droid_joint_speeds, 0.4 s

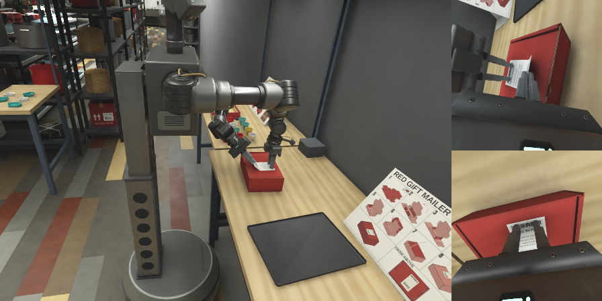R joints 90 -7 -124 77 -57 6 -1, 508 3 93, 0 0 -100, -3 -100 0, 28. L joints 46 27 -115 121 47 -57 -31, 416 14 104, 65 -52 -56, -64 2 -77, 0. Torso joints 836. Base. Camera 77 -1100 787, 15 86 -48, 99 -14 6

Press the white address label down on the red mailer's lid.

[-0.01, 0.00, 0.00, 0.00, 0.00, 0.00, -0.01, 0.75, -0.01, 0.00, 0.00, 0.00, 0.01, 0.00, -0.01, 0.88, 0.000, 0.000, 0.000, 0.000]
